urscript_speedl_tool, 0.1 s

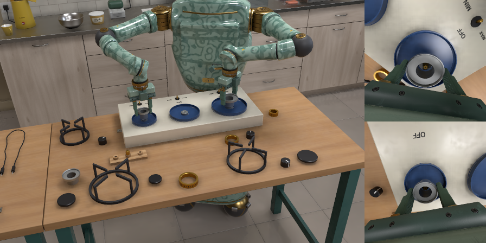R -201 841 1431, 0 100 1, 94 0 34, 51. L 180 841 1523, 0 100 0, 66 0 75, 79. Base. Camera 947, -2 53 85, 100 4 0

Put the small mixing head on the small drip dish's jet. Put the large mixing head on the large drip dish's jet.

speedl(in_tool([-0.002, 0.002, 0.038, 0.00, 0.00, 0.00]), a=5) # right
rq_move(162) # right
speedl(in_tool([0.001, 0.000, 0.034, -0.02, 0.01, -0.01]), a=5) # left
rq_move(98) # left
set_base([0.000, 0.000, 0.00])
